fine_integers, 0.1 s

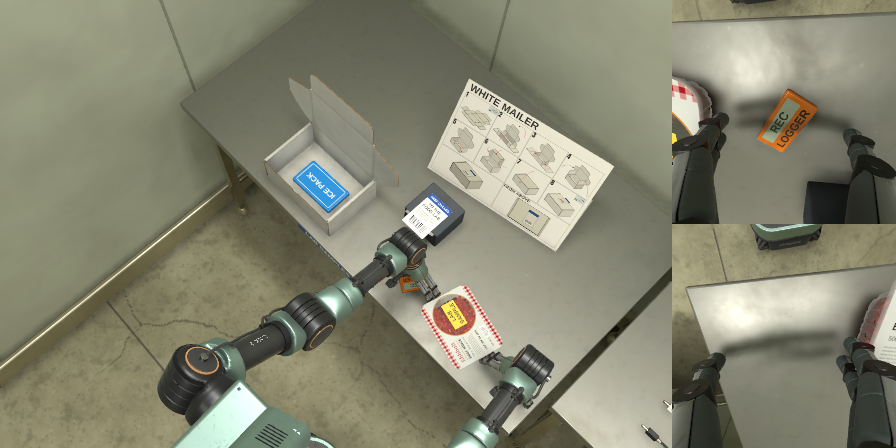R 602 -171 832, 1 9 -100, 13 99 9, 126, tips 0 -75 145, 12 73 147, -12 68 149. L 648 166 832, 9 -10 -99, 13 99 -9, 126, tips 0 75 145, 12 -69 149, -12 -73 147. Base. Camera 91 -172 2672, 26 30 -92, 69 -72 -4
60151,-17100,83190,2004,31321,1382,12610,0,-7464,14519,1151,7298,14702,-1152,6813,14885,64830,16638,83188,1845,30313,-1473,12610,0,7541,14524,1151,-6859,14864,-1152,-7324,14678,0,0,0

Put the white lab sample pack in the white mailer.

61384,-16726,83243,905,31341,1314,12610,0,-7507,14491,1152,7413,14600,-1152,7660,14562,63510,16386,83115,894,30928,-1408,12610,0,7551,14517,1152,-7759,14564,-1151,-7366,14666,6,17,-1
